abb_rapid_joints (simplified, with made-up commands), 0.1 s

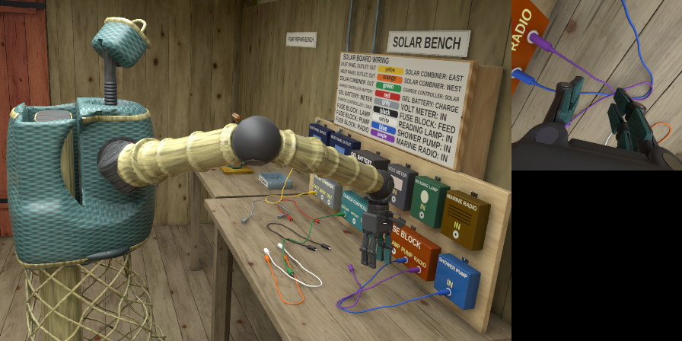R joints 129 57 33 90 105 69 -82, 766 -565 115, 3 -11 -99, -98 -22 0, 54. Torso joints 653. Base. Camera -95 -1675 726, 36 90 -26, 93 -36 5
MoveAbsJ [129.5,57.2,32.5,89.9,105.0,69.3,-82.3], v10, fine, tool0;
g_MoveTo 53.7;
Set_torso [652.9];
Set_base [0.0,0.0,0.0];

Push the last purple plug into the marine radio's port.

MoveAbsJ [130.4,55.5,30.8,90.5,107.4,70.6,-60.0], v100, fine, tool0;
